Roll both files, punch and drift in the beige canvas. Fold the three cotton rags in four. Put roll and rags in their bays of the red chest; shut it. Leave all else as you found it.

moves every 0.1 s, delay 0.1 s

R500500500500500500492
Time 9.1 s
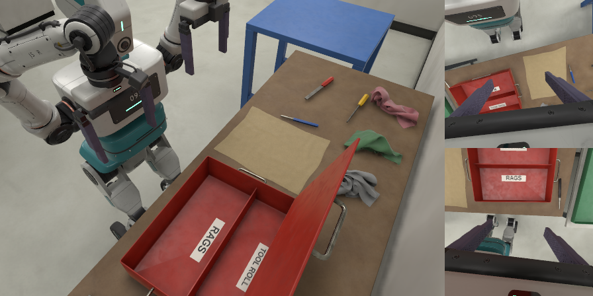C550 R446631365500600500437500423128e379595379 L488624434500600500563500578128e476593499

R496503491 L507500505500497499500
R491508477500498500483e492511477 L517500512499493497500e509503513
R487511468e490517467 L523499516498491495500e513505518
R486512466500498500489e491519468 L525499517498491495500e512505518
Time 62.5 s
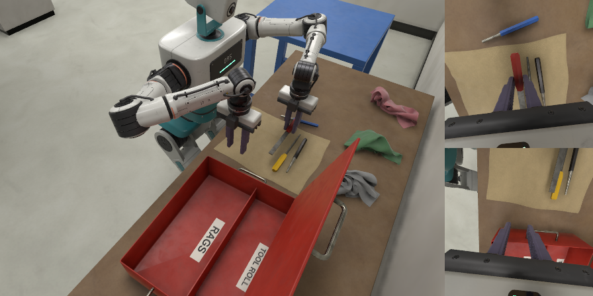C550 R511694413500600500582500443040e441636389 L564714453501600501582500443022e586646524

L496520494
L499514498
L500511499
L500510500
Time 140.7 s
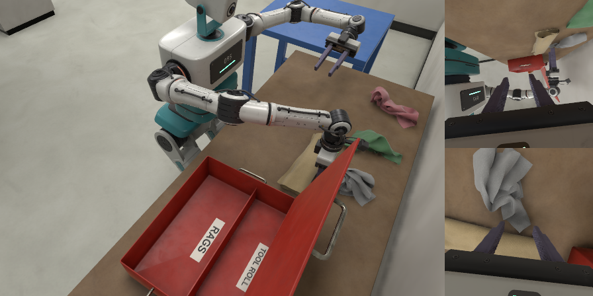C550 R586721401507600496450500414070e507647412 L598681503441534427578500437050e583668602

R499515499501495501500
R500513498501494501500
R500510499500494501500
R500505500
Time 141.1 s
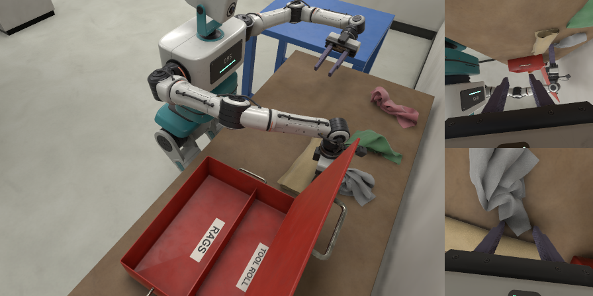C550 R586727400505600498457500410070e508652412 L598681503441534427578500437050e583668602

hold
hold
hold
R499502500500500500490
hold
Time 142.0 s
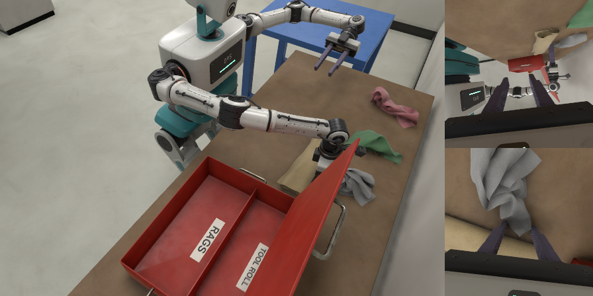C550 R586727400506600497459500409060e508652412 L598681503441534427578500437050e583668602

R499502499500500501490
hold
R500502500
hold
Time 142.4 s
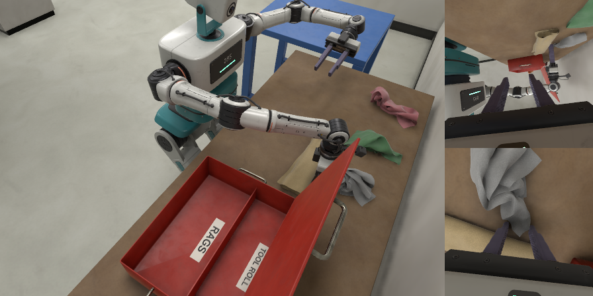C550 R586727400505600498459500409050e508652412 L598681503441534427578500437050e583668602

hold
R500502500500500500490
R500502500500500500490
hold
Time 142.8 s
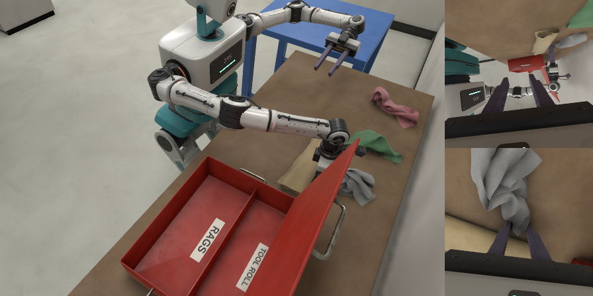C550 R586727400505600498459500409040e508653412 L598681503441534427578500437050e583668602

R499502499
R499502499500500501493
hold
hold
hold
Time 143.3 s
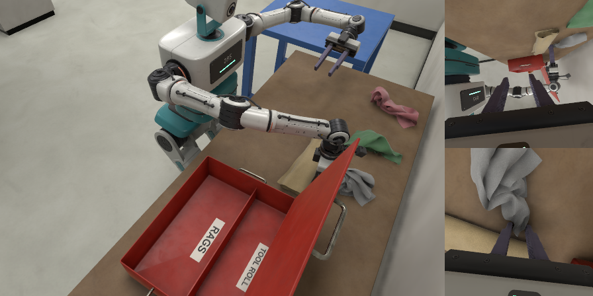C550 R586727400505600498459500409033e508653412 L598681503441534427578500437050e583668602

R500501499500501500492
hold
hold
R499501500
R499501500499500500492
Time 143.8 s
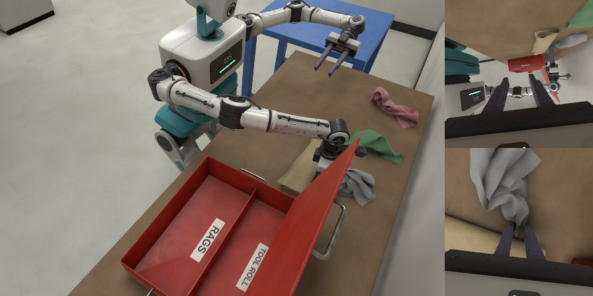C550 R586727400505600498459501409025e508653412 L598681503441534427578500437050e583668602

hold
hold
hold
R500501500500500501491
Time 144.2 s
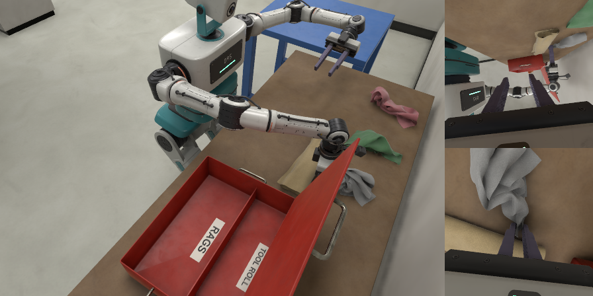C550 R585727400505600497459500409017e508652412 L598681503441534427578500437050e583668602

R500501500500500501491
R500501500500500500495
hold
hold
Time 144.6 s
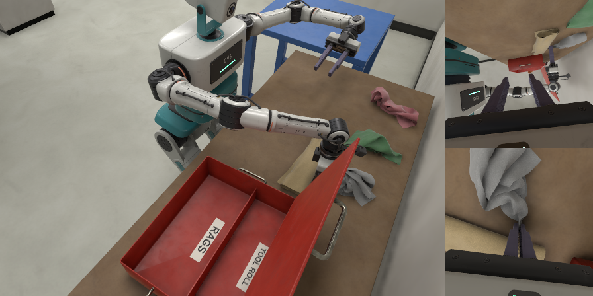C550 R585727400505600497459500409004e508652412 L598681503441534427578500437050e583668602

hold
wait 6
R501490501500500499500e498492500
R502479502499500498500e496484500
R503470502499500497500e495481500
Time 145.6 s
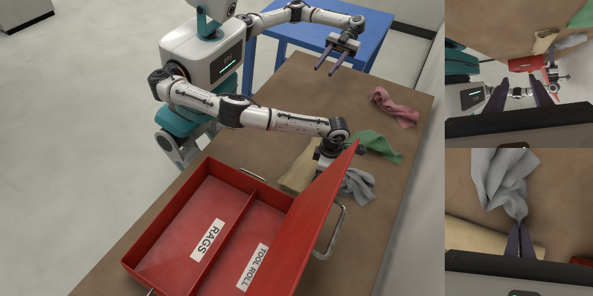C550 R586724400506600497458500409004e508651412 L598681503441534427578501437050e583668602

R503468502499500497500
R503466502499500497500
R503464503499500497500
R503461503499500497500
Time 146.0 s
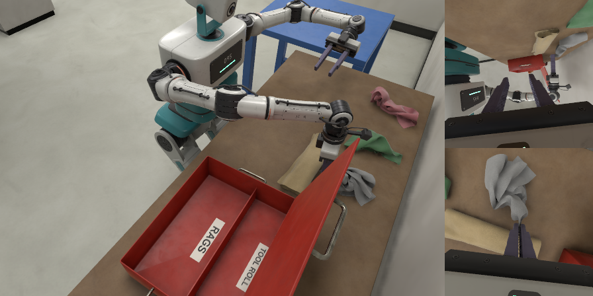C550 R587712401510599495458500409004e505643412 L598681503441534427578500437050e583668602

R503461503499500498500
R503463504499500498500e499483510
R503464505499500497500e497482509
R502463505498500496500
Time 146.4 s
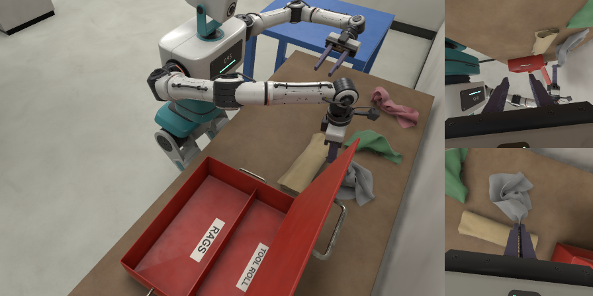C550 R588693403515599493458500409004e504636415 L598681503441534427578501437050e583668602

R502463506498501496500
R501462508498502495500
R499461510497503495500
R497461511497503495500e489478508
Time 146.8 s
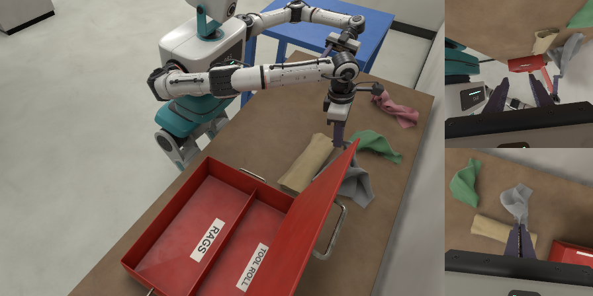C550 R589676406522597489456500410004e502628417 L598681503440534427578501437050e583668602

R496461513498502495500e489478509
R496463514498502495500e490481508
R495465515498502496500e490483509
R495468516498502496500
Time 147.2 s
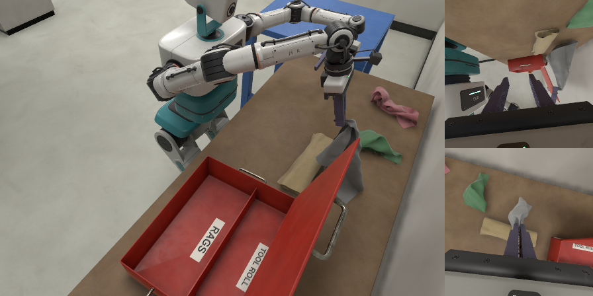C550 R587659412528595485453500412004e497619421 L598681503440534427577500437050e583668602

R494471518498502496500
R492474520499503497500
R491476524500504499500
R489478529501504501500
